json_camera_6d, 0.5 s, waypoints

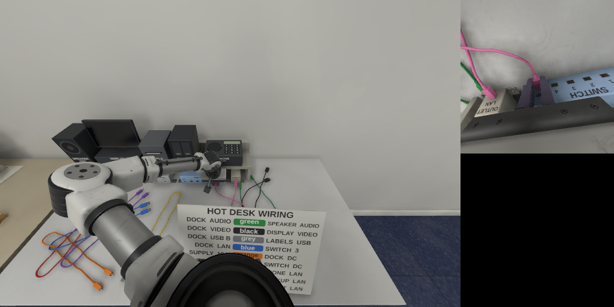R -74 152 782, 0 55 84, -100 0 0, 13. Base. Head 0 43. Camera 675, 0 -73 -68
{"arm": {"position": [-0.074, 0.152, 0.782], "rotation": [0.003, 0.837, -0.547, -1.000, 0.003, 0.000], "gripper": 0.013}, "base": [0.000, 0.000, 0.000], "head": [-0.001, 0.751]}

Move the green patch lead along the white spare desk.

{"arm": {"position": [-0.074, 0.151, 0.783], "rotation": [0.002, 0.837, -0.547, -1.000, 0.003, 0.001], "gripper": 0.025}, "base": [0.000, 0.000, 0.000], "head": [-0.001, 0.750]}
